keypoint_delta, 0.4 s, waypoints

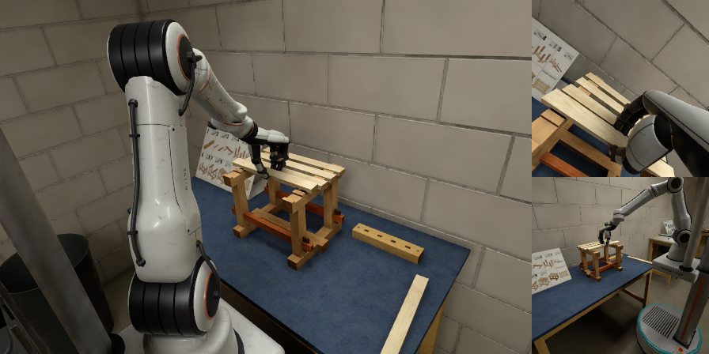R -34 502 973, 7 100 7, 68 -9 73, 30, tips 21 41 176, 34 92 177, 8 92 178, -14 61 80, -31 59 72. Base. Camera 804, -5 47 88, 100 10 0

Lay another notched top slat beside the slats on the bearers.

R497503498513499515494499494t503533489i498483495m499484494r500500500l501500500 B500500500
